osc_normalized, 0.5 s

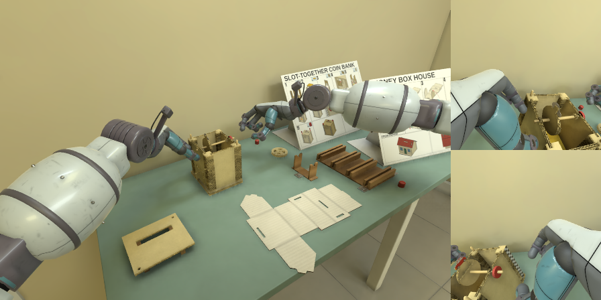R 900 -72 128, -9 78 -62, 99 10 -1, 33, tips 23 21 138, 24 96 140, 8 55 93. L 868 141 134, 9 -70 -71, -99 -13 0, 29, tips 21 -24 153, 22 -92 155, 9 -54 93. Base. Camera 209 265 517, 81 -30 -51, -37 -93 -6

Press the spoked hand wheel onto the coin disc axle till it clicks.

[0.032, -0.244, -0.137, -0.558, -0.038, -0.023, 0.44, 0.002, -0.001, 0.001, 0.000, 0.000, 0.000, 0.000, 0.000, 0.000, 0.000, 0.000, 0.000, 0.000, 0.000, 0.000, 0.51, 0.000, 0.000, 0.000, 0.000, 0.000, 0.000, 0.000, 0.000, 0.000, 0.000, 0.000, 0.000]
